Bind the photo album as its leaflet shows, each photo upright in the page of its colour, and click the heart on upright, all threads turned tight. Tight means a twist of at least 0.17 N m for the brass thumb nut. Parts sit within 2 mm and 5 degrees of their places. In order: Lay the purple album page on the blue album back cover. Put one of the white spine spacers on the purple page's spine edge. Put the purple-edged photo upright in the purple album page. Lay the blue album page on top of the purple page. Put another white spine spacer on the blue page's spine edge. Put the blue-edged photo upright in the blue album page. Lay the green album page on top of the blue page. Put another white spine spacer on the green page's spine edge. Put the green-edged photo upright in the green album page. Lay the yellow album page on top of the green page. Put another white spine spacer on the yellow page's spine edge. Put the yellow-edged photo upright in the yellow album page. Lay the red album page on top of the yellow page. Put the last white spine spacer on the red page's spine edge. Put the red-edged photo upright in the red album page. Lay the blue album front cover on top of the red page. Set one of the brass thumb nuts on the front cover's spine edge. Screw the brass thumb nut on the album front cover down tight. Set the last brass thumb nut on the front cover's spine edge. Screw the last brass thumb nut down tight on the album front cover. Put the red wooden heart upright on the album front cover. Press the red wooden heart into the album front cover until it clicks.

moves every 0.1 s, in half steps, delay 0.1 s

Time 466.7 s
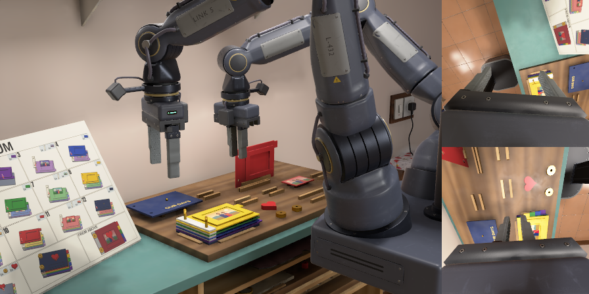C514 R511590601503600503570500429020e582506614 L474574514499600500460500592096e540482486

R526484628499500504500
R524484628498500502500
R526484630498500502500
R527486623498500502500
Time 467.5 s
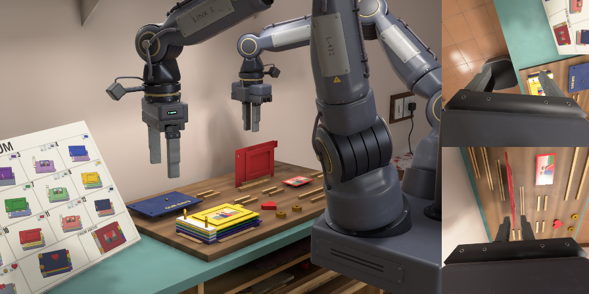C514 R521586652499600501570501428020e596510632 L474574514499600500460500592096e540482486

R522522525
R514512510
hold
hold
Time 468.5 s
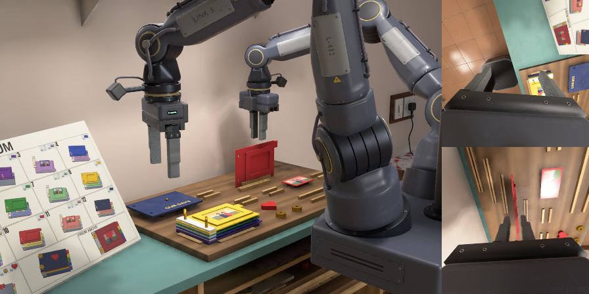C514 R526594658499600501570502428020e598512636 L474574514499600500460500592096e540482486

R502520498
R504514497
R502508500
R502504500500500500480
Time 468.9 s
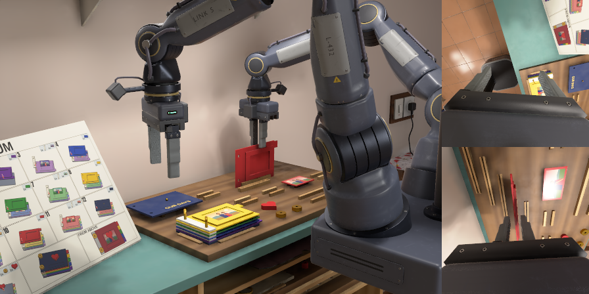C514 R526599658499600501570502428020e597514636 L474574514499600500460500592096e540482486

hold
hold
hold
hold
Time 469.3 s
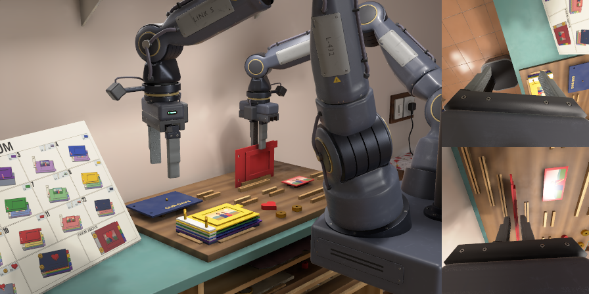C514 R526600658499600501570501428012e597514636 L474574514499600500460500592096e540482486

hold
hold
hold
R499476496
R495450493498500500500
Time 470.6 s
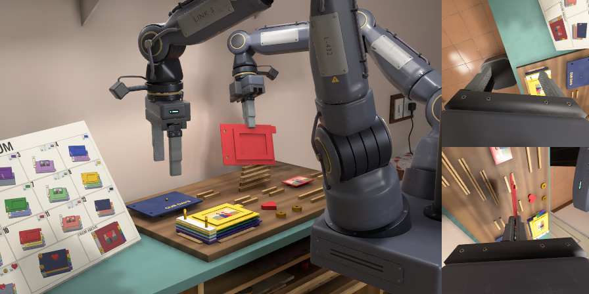C514 R519581635508590456546458422002e589518634 L475574521499600502463498593096e539482487

R489512417449528483500e491548521 L525496612512528502500
R489512417451530483500 L529496623514532502500
R488512413449530485500 L536498628514534502500
R488512411449530485500 L540502628517534504500
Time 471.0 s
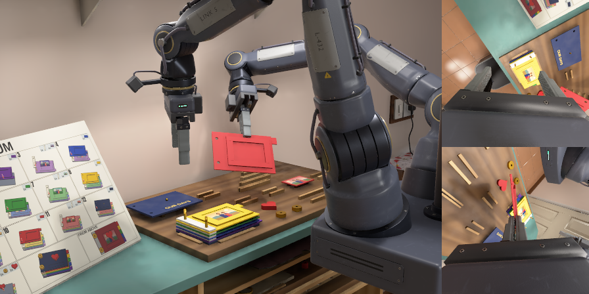C514 R516584617505568427524428435002e587527639 L480574544500599510483490598096e538481495

R488512411451528484500 L551512618517532504500
R487512409453528484500 L559520605514530502500
R489512419460524487500 L560524581512524500500
R490510431468520490500 L555524561510518501500
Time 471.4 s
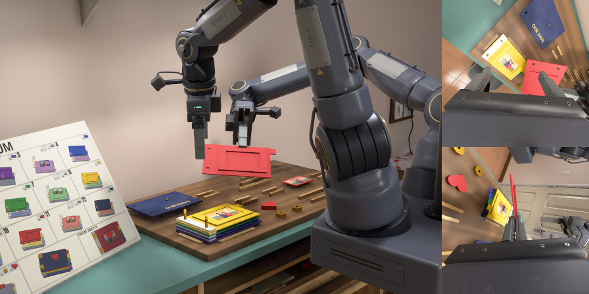C514 R513587599494539408504408461002e589535644 L491577568501598520506480598096e537480506

R492508445477514493500 L542518541506512501500e504500528
R495506462485508496500 L530512524504508501500
R497502480492504497500 L516506512
hold
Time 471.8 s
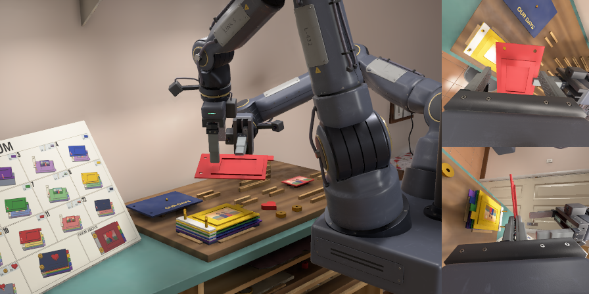C514 R511588589487525404497403475002e589541646 L499581576502597524514476596096e538480511

R502500498
hold
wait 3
R502498498 L500498498
hold
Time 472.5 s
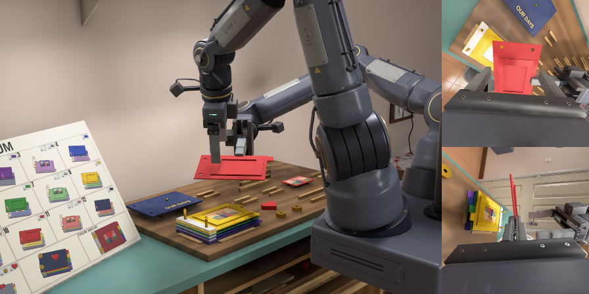C514 R510589588487524404496403476002e589541646 L499581576503597524514476596096e538480511

hold
hold
L503516504
L503532508500500498500
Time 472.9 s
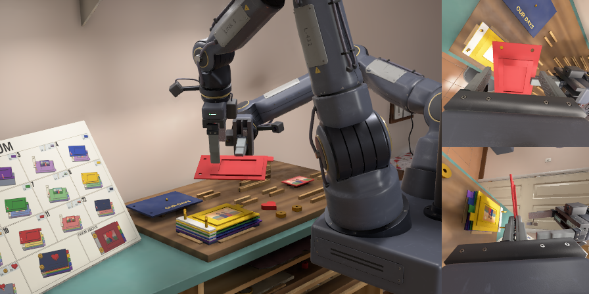C514 R510589588487524404496403476002e589541646 L498581576502597524514476596096e537480511

L503540510
L501532508
L503524506
L503516504
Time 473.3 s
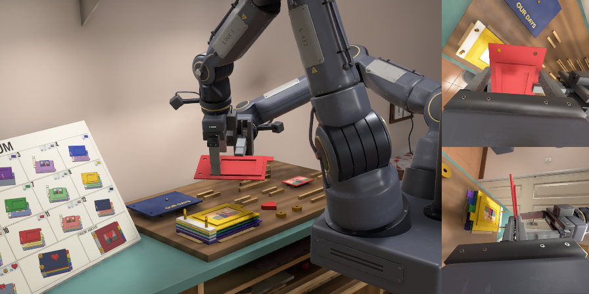C514 R510589588487524404496403476002e589541646 L499589578504597524514476596096e535481517

L502508502
L502504500500500500460
L502500500500500500460
L502500500500500500460
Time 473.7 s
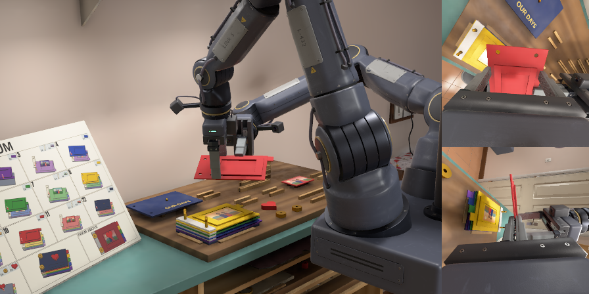C514 R510589588487524404496403476002e589541646 L499591579504597524513476596093e534482519

L502500498500500500460
L502500498500500502490
R502498498 L502498498500500502490
L502498500500500500490
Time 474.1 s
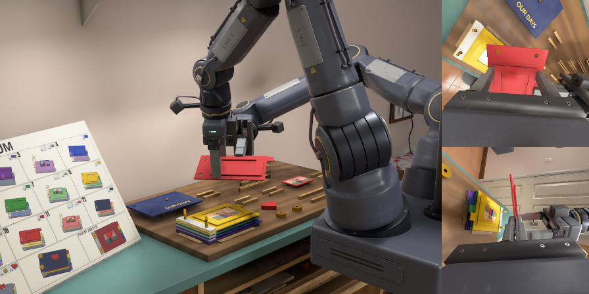C514 R510589588487524404497403476002e589541646 L499591579503597524514476596083e534482519

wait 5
R502498498500500500518
hold
hold
hold
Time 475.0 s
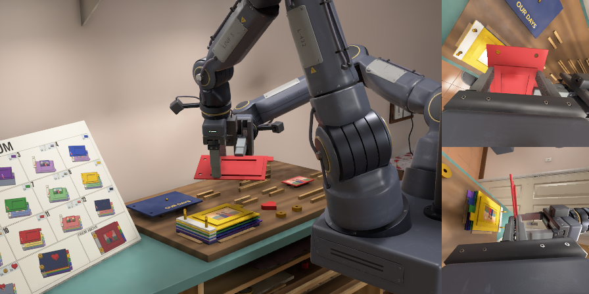C514 R510589588487524404496403476002e589541646 L499591579504597524514476596083e534482519

hold
hold
R504496512
R506492531
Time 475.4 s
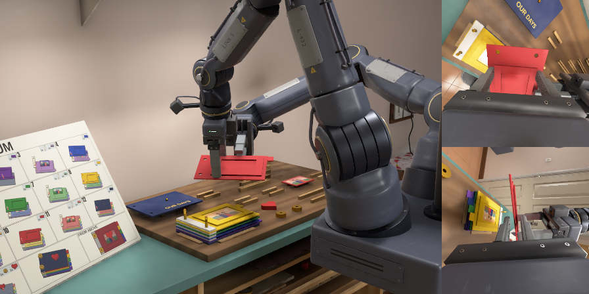C514 R510589588487524404496403476020e589541646 L499591579503597524513476596083e534482519

R520486554504502497500
R540480571509506493500
R569480573518512485516 L501502494500494500500
R598484565527518476500 L500510488498484498500
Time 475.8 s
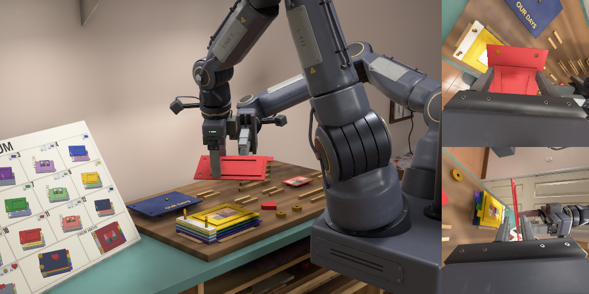C514 R514586598486527405493404474020e594538648 L499591579503597524513476596083e534482519

R617492559534522471500 L499516480493472495500
R623498560540524468500 L496522474491460493500e508504529
R622506564546524467500 L494528471489450493500
R623514570550524467500 L491530467485442494500
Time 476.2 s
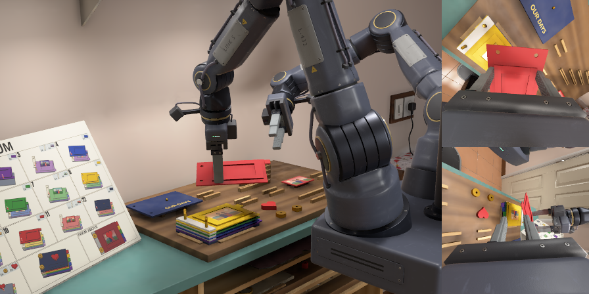C514 R536585611480551416471415455036e615516646 L498594576502598521495480598083e535482522

R619522574554524468500 L493530467483440494500
R618530579558522470500 L493530467483442494500
R618534583561520471500 L494530469483446496500e514514559
R614536583561518473500 L494526473486454498500
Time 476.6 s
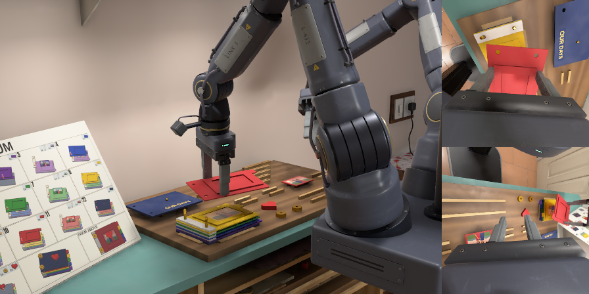C514 R562589627482582446444446437036e631497631 L496601569500600510454491588083e537484531

R612542583559516476500 L495520478488466500500
R606548578554510478500 L496514482492478499500
R585556563544506482500 L498508488494486501500
R554564541531504488500 L499504494498494500500
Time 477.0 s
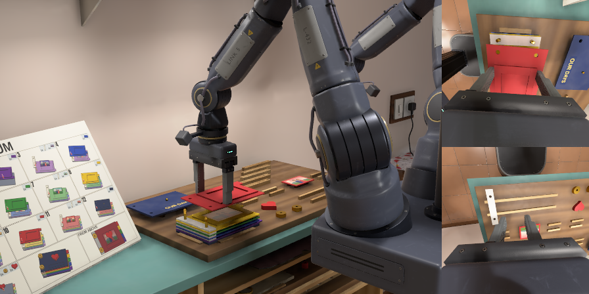C514 R585598644494599484430485430036e639489620 L495606565500600501432499574083e539487540

R527564520519502493500
R511550509510500497500
R504528501
R502512500
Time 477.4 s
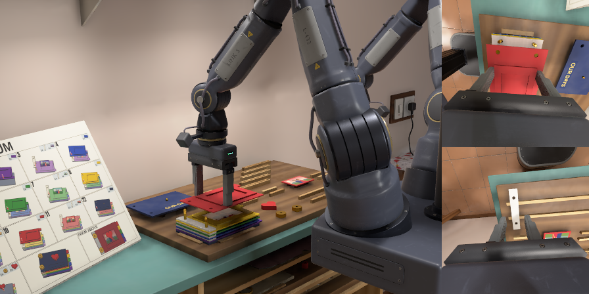C514 R593610650500600500428500430036e635491623 L495607564499600500430500572083e539487541

hold
hold
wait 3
R499498496
hold
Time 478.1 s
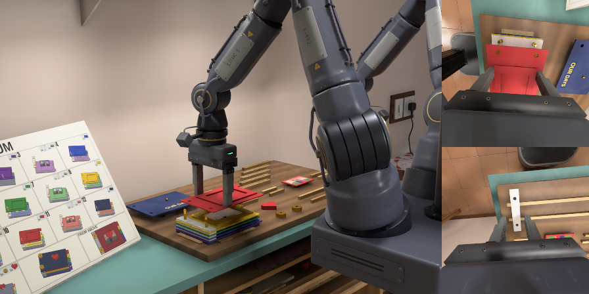C514 R593612650500600500428500430036e634492624 L495606564499600500430500572083e539487541

R500498498
hold
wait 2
R500502498 L499500494
R500506498e501506510 L495502493
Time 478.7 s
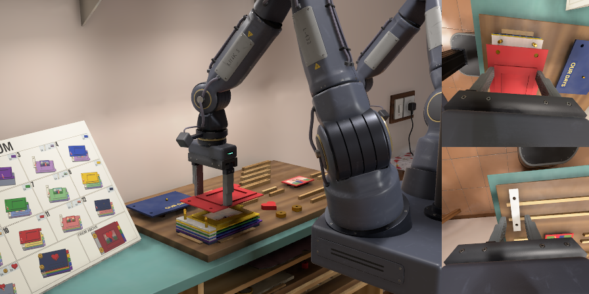C514 R593612650500600500428500430036e634492624 L495606564499600500430500572083e539487541

R500508498 L495504491
R502510498 L495504493
R502508498 L495504493498500500500
R502508498 L495504493
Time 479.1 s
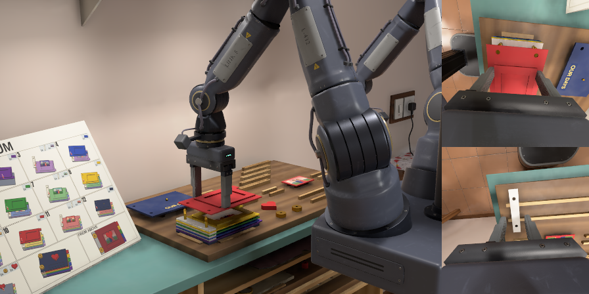C514 R593614650500600500428500430036e634493626 L494607563499600500430500572083e538487541

R500508498 L495504493
R500510498 L495504493
R500508498 L497506494
R502508498 L499508496
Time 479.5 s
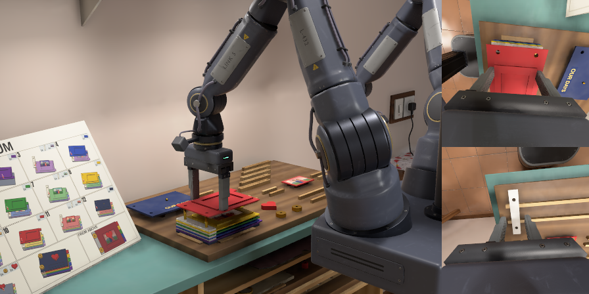C514 R593616650500600500428500430036e633494627 L492609562499600499430500572083e536488542

R502508498 L502510498
R500508498 L502510498
R500508498 L500510498
R500508498 L500510498
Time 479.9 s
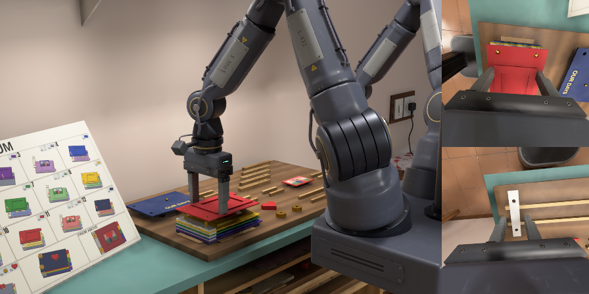C514 R593618650500600500428500430036e631494628 L492611562499600499430500572083e535489542

R502508498 L502510498
R502508498 L502510498
R502508498 L500508498
R500508498 L500508498
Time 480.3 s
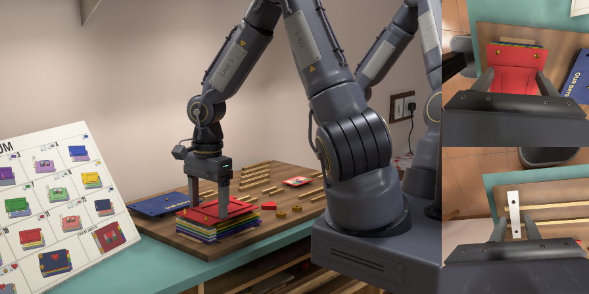C514 R593620650500600500428500430036e630495629 L492613561499600499430500572083e534490544

R500508498 L502510500
R502508498 L502510498
hold
hold
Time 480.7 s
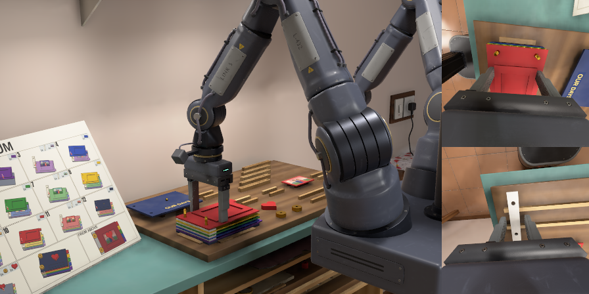C514 R593622650500600500428500430036e629496630 L492615562499600499430500572083e532491545

hold
R500498500500500500464
hold
hold
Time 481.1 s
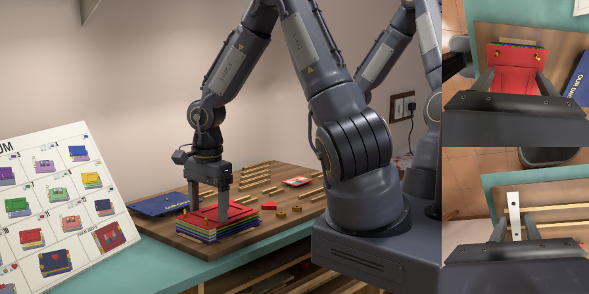C514 R593622650500600500428500430036e629496631 L492615561499600499430500572083e532491545

hold
hold
hold
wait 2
R499476496 L502500498500500500510
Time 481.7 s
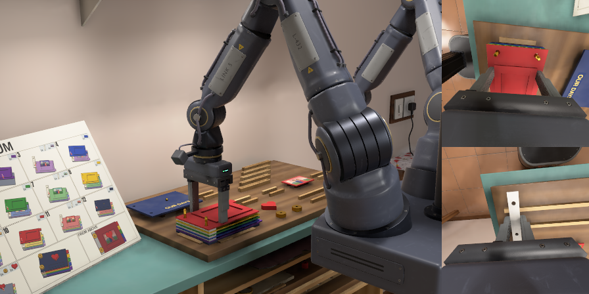C514 R593622650500600500428500430019e629497631 L492615561499600499430500572083e532491545

R495450493 L502496498500500500513
R479430477 L502478498
R458426455 L499456494e528482484
R428444431 L491432479500502500500e533470461
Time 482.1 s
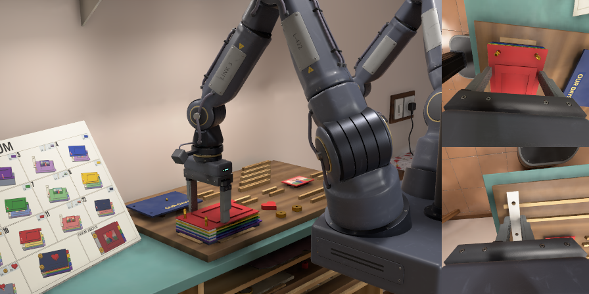C514 R591614648500600500428500430019e632492625 L492614561500600499430500572096e533490544

R405472412 L484420458500506500500e529464435
R394494404 L474420429500514500500e516464413
R394500402 L465428406500520500500e506470400
R394500402 L461432392500524500500e501476391
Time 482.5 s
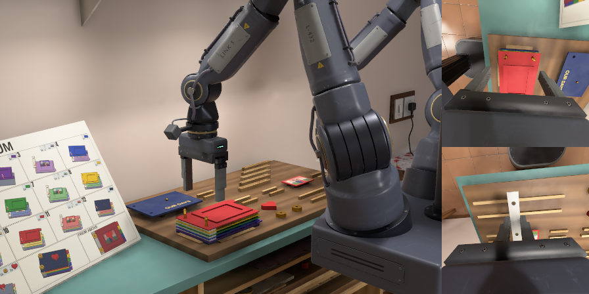C514 R573606632500600500428500430019e624490621 L489599554499600499434500575096e539483531

R393500400 L460434388500526500500e501484387
R396500403 L461436392500526500500
R394500402 L461438396500526500500
R394500402 L467446410498522500500
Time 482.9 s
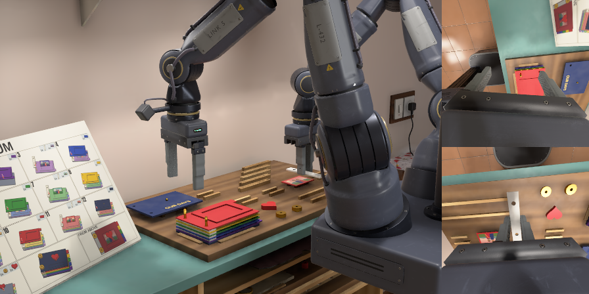C514 R550607612501600500428501430019e605493617 L481585532499600500448499585096e539480507

R396500403 L476456429498514500500
R398500407e415536455 L483468450498510500500
R396500405e417542451 L489478467
R396500405e418546445 L496488484
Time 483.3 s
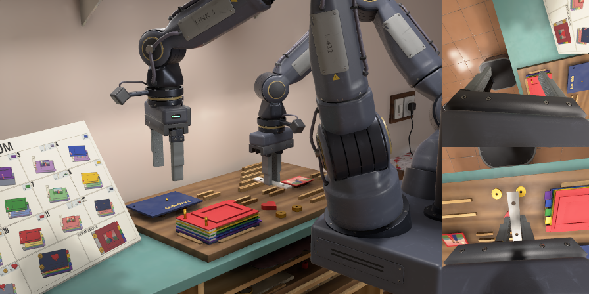C514 R528607592501600500428501430019e586499608 L474576516500600500459500591096e539482489

R396500405500498502500e421550436 L501494494500502500500
R400500407e426556433
R405500410
R419500424
